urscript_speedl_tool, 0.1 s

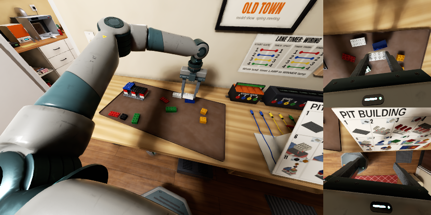R 542 247 80, 0 100 0, 92 0 -39, 128. L 164 420 520, 1 100 0, 95 -1 -31, 62. Base. Head 23 46. Camera 499, 0 72 70, 100 0 0

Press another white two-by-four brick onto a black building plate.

speedl(in_tool([0.000, 0.000, 0.000, 0.00, 0.00, 0.00]), a=5) # right
rq_move(0) # right
speedl(in_tool([-0.027, -0.255, -0.018, 0.01, 0.04, 0.06]), a=5) # left
rq_move(150) # left
set_base([0.000, 0.000, 0.00])
set_head([0.00, 0.00])
